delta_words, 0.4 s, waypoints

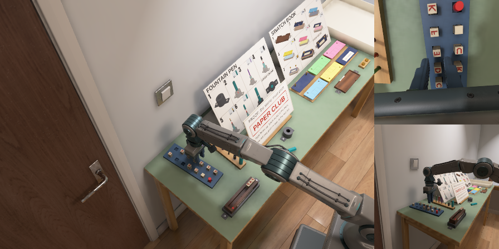R -39 1318 764, 6 100 -5, -61 0 -79, 23. Base. Camera 1389, -6 81 58, 100 7 0

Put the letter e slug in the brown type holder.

R right 9 down 32 near 9 tipaway 0
